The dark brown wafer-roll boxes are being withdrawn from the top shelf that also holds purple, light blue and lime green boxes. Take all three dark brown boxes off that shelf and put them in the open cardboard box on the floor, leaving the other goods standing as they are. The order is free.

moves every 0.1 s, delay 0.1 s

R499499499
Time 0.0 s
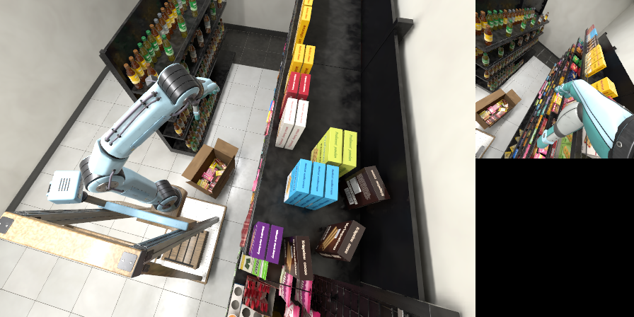C567 R467643367500600500524500597096t515488623i521606624m504606625r487607622l472604602e394644302

R503498495499501500500t500503501i500497501m500496500r500496500l500497501
R509496489497503501500t500507501i500493501m500493500r500493500l500495503
R517495481495506501500t500510501i500490501m500490500r500490500l500493504
R524493474494508502500t500511500i500490500m500490500r500490500
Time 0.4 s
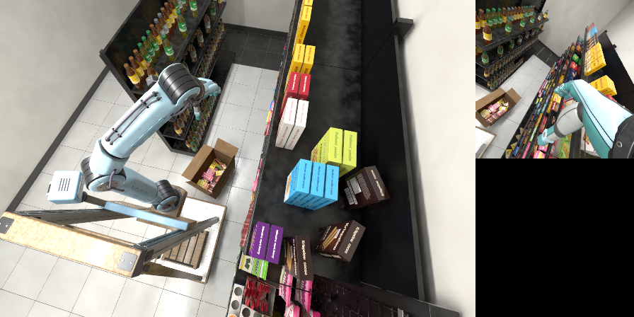C567 R469643365499600498526502597092t515493624i521600626m504601625r488601622l472601604e395644302

R529492466493511501500t500510500i500490500m500489500r500490500l501494503
R534492458492513500500t500510500i500490500m500489500r500490500l501493503
R535493452492515498500t500506500i500496500m500495500r500495500l500491503
R534493447493517496500t500505500i500496500m500495500r500495500l500496501
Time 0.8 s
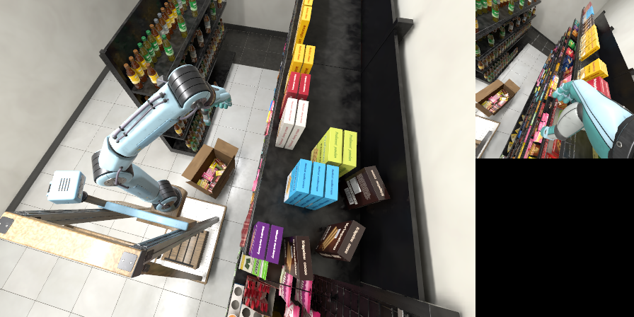C567 R480640353498599490539510592066t515506624i521587626m504587625r488588622l473592608e401644306

R532494444494518495500t500508500i500497500m500498500l500497500
R531494443494518494500t500501500i500499500r500499500
R530495443495518493500t500503500i500498500m500499500r500499500l500499500
R529496443495518493500t500498500i500499500
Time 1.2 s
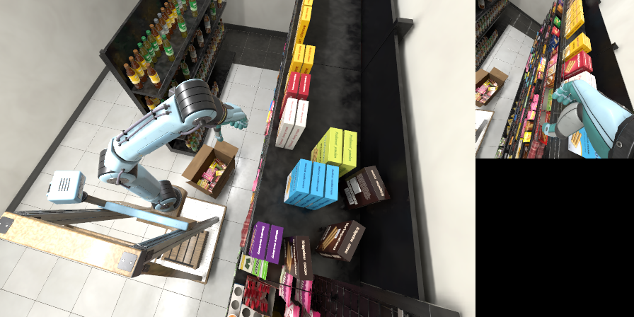C567 R492638333500599483558514580058t515511624i521584626m504585625r488585622l473587609e405644307

R528496442495518492500i500499500
R529496442495518492500i500501500
R529496442495518492500
R529496442495518493500
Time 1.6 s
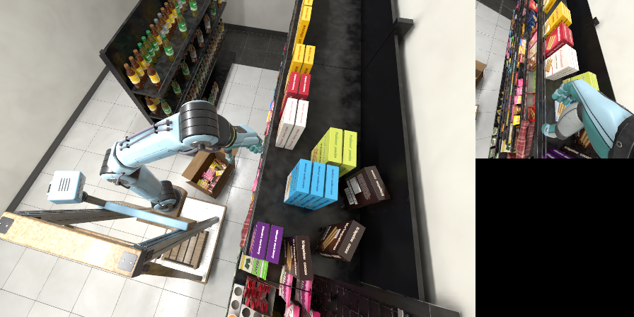C567 R502637313505597477575511565059t515510624i521584626m504584625r488584622l472587609e408644307

R529496442495517493500
R528496442495517493500
R528496442495516493500
R528496442496516492500
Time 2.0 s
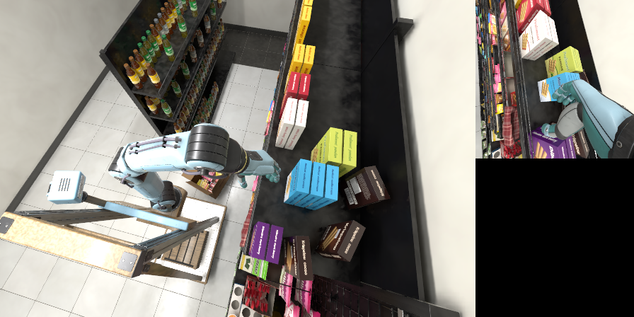C567 R513636292507595471588508547059t515510624i521584626m504584625r488584622l472587609e415645308

R529497442496516493500
R528497442496516493500
R528498441496515493500
R528499441496515493500
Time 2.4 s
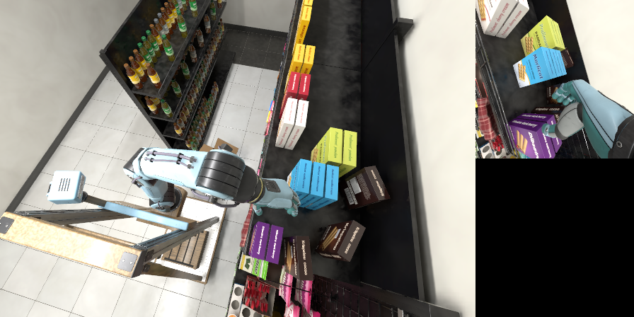C567 R523635272509593465596502529059t515510624i521584626m504584625r488584622l472587609e426647307

R527500442497514493500
R527503444497513494500
R524505449498511495500
R521507455498510496500
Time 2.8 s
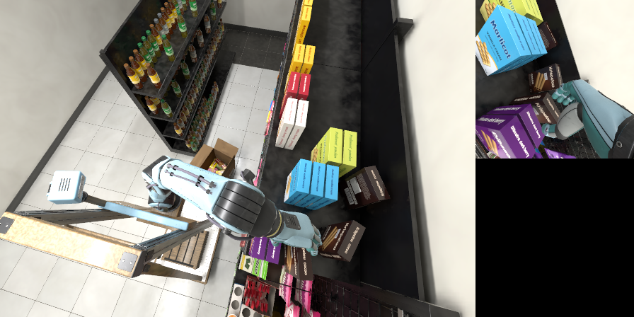C567 R533635251509591460599495512059t515510624i521584626m504584625r488584622l472587609e439651302

R516507464499508497500
R512506472499506498500
R507504482499504498500
R503502490
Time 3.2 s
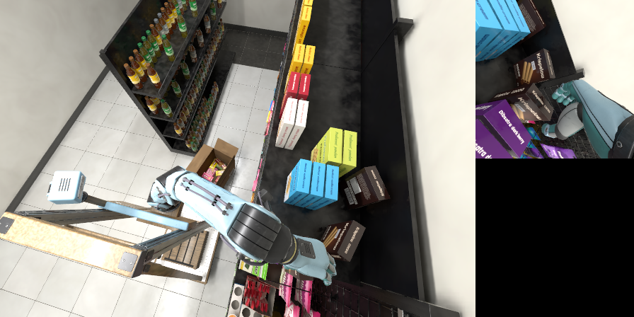C567 R540638239508591459600492503059t515510624i521584626m504584625r488584622l472587609e448656295

hold
hold
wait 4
R497498501
hold
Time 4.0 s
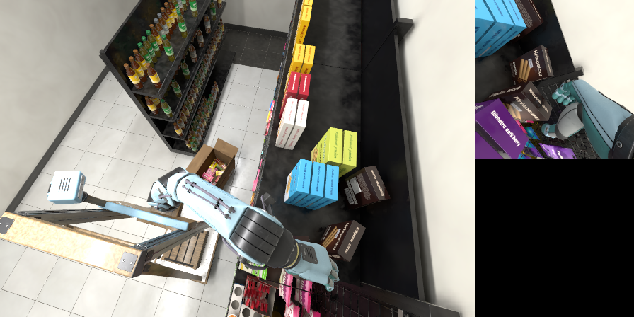C567 R540639237509590458600491502059t515510624i521584626m504584625r488584622l472587609e449656294

hold
hold
R499499509
R501499518500501500500
R502499528
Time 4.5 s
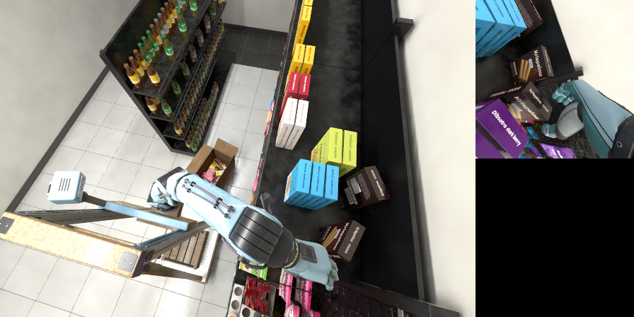C567 R540638238509590458600491502059t515510624i521584626m504584625r488584622l472587609e448656295

R503500531500502500500
R503500530
R503500525
R501499515
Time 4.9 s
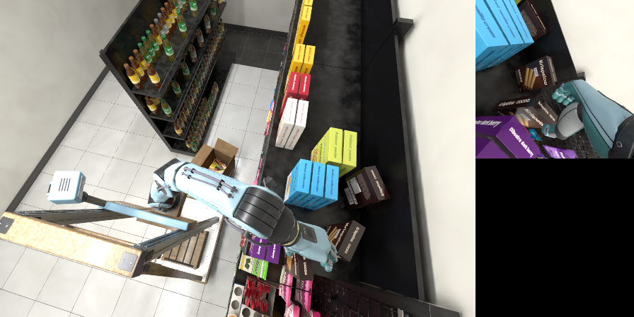C567 R542639248508590458600491500059t515510624i521584626m504584625r488584622l472587609e446654302

hold
hold
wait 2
R498501499500501501500
R498503498
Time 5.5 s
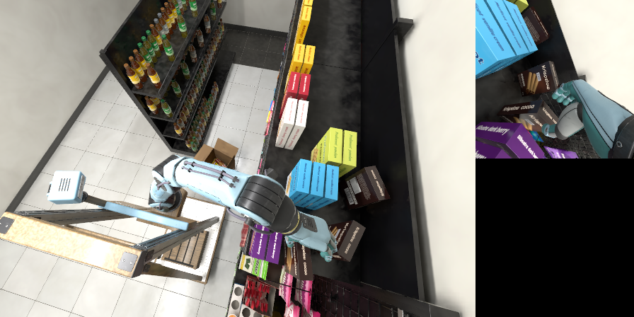C567 R542639252508590458600491500059t515510624i521584626m504584625r488584622l472587609e445653304

R498505497
R498506496501501501500
R498506496
R498505496500501501500
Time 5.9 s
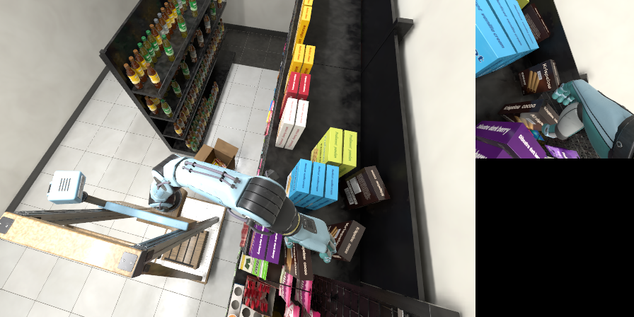C567 R542640251506590458600493499059t515510624i521584626m504584625r488584622l472587609e445653304

R498505497
R498505497500500501500
R498506497500500501500
R498505497500501502500
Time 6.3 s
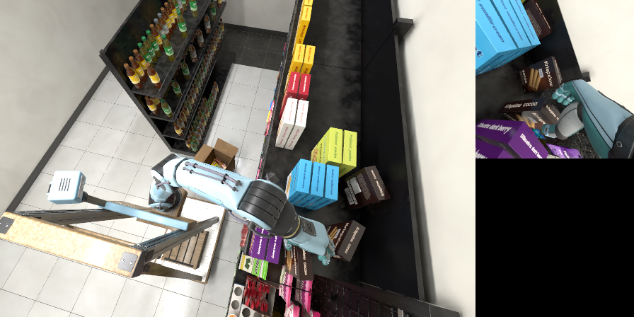C567 R542643250505591458600494498059t515510624i521584626m504584625r488584622l472587609e444653304

R498505497
R498505497
R498506497500500501500
R498505497500500501500
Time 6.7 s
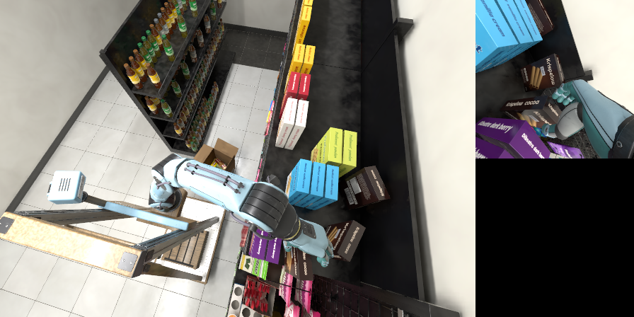C567 R542645249503591458600496497059t515510624i521584626m504584625r488584622l472587609e445653305

R498505497
R499505496500501501500
R498506497
R498506497500501501500t500501500m500499500l500499500
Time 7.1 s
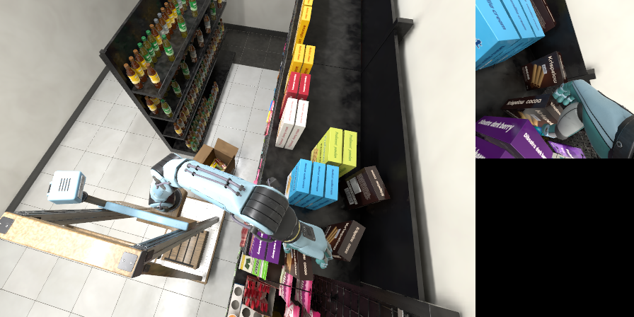C567 R542647248502591458600497497059t515510624i521584626m504584625r488584622l472587609e444653305

R498505497t500503500i500496500m500496500r500496500l500496500
R498505497500501501500i500499500m500499500l500496500
R498505496t499500500r500499500l500499500
R499505497500500502500t500501500i500498500m500498500r500499500l500499500
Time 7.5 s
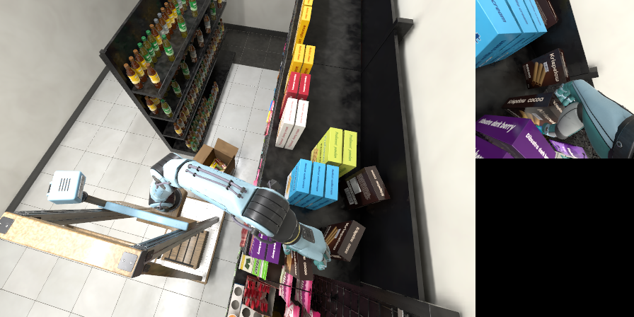C567 R542649247500591458600498496055t515512624i521582626m504582625r488581622l473583609e444653305

R498505497t500505500i500497500m500498500
R499504497t500501500i500499500m500499500
R498502498i500499500m500499500
R498500499500501500500
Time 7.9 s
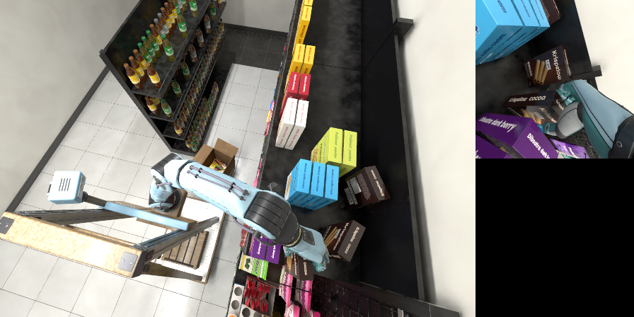C567 R542652246498591458600500496051t515515624i521580626m504581625r488581622l473582609e444653305

hold
Rt500503500i500497500m500497500r500497500l500497500
Rt500505500i500495500m500495500r500495500l500495500
Ri500495500m500495500r500495500l500495500
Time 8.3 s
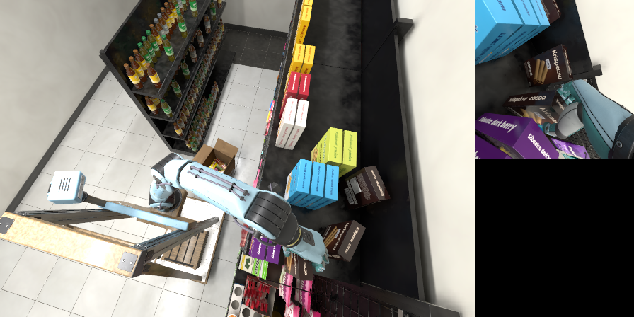C567 R542652245498591458600500495051t515514624i521579626m504579625r488580622l472581609e444653305

Rt500504500i500495500m500495500r500495500l500495500
Rt500504500i500494500m500495500r500495500l500495500
Rt500504500i500494500m500495500r500495500l500495500
Rt500504500i500494500m500495500r500495500l500495500
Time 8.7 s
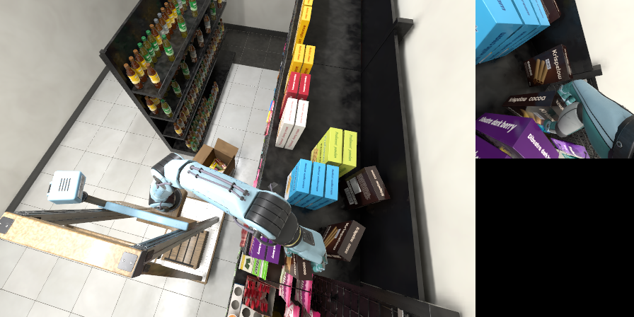C567 R542652245498591458600500495038t515520624i521572626m504573625r488573622l472575609e444653305

Rt500501500i500494500m500495500r500495500l500495500
Rt500502500i500498500m500499500r500494500l500494500
Rt501509498i500496499m500499499r500495500
Rt501516497i500494498m500499499r500498499
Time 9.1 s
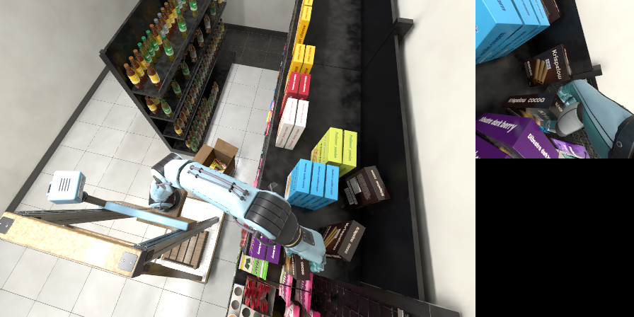C567 R542652245498591458600500495034t515520625i521568626m504568626r488567622l472568609e444653305

Rt501519496i500493498m500497499r500497499
Ri500491498m500495499
Rr500497499
Rt500516496l501499500
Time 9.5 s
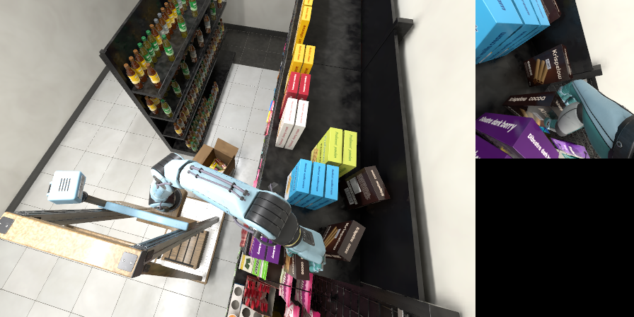C567 R542652245498591458600500495030t516523624i521568626m504568625r487567622l472566609e444653305

hold
hold
R498492503498499499500
R497484507496498498500
R497473513493496497500
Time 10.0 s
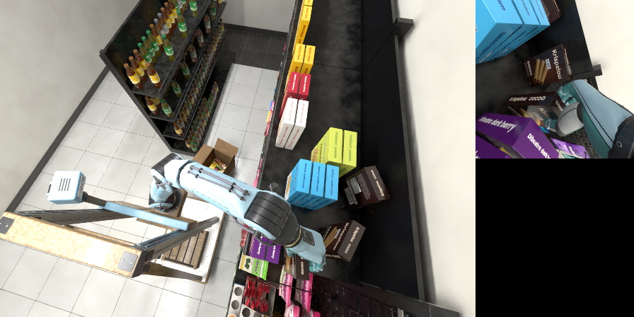C567 R542651245498591458600500495030t516523624i521568626m504567625r487567622l473566609e444653305

R497465518491495496500
R496458525489494495500
R494453531487493494500t498516496i499490497l499499500
R491449537486492494500
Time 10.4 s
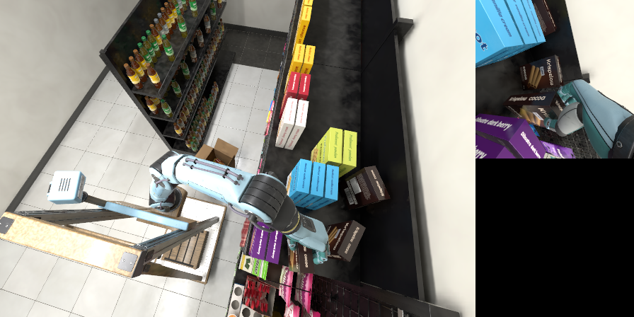C567 R542641251504586449600496501030t516523624i521568626m504567625r487567622l473566609e443652307

R488449541486491494500
R485450544486491494500
R482453546486491495500i500491498l501498500
R478458549486491497500
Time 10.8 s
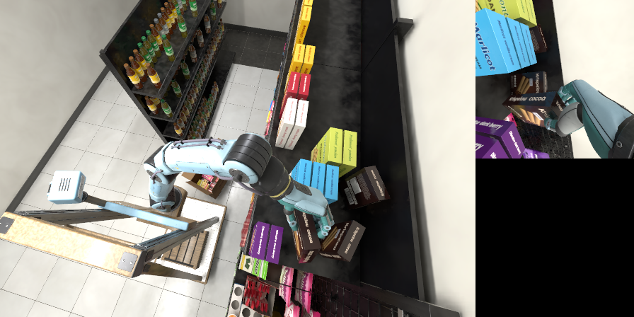C567 R539623264516575436599489512030t515522624i520567625m504567625r487566622l472565609e438650311

R474465552486492500500
R470477555488494504500
R467489556491495508500
R467504555495497511500
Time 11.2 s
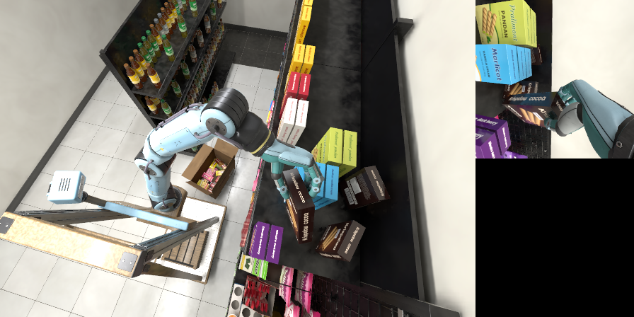C567 R531610282524564427597492524030t516522624i520567626m504567625r487566622l472565610e430648317

R467518553498499514500
R469529550500501515500
R470536546501502516500
R471542542502503515500
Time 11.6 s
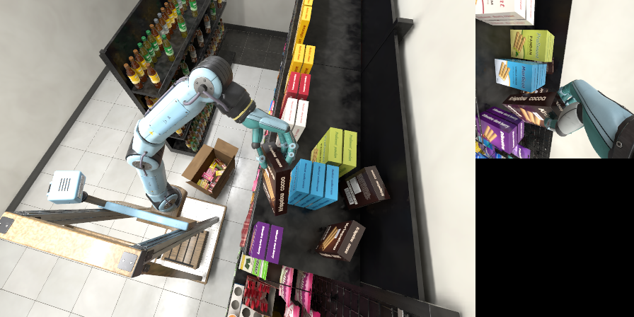C567 R520614301516563424596507526030t516522624i520567626m504567625r487566622l472565610e422646321

R472545539502503515500
R473547537502503514500
R474549536502502513500
R474551534502502512500
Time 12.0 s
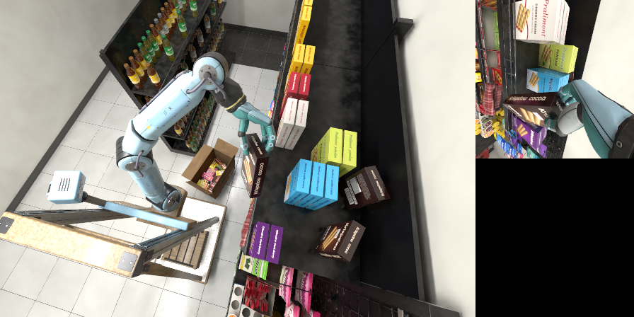C567 R510630315502566425594524523030t516522624i520567626m504567625r487566622l472565610e414645318

R474552532502502510500t497516496
R475553531502502509500
R475554531502501508500
R476554530502501507500
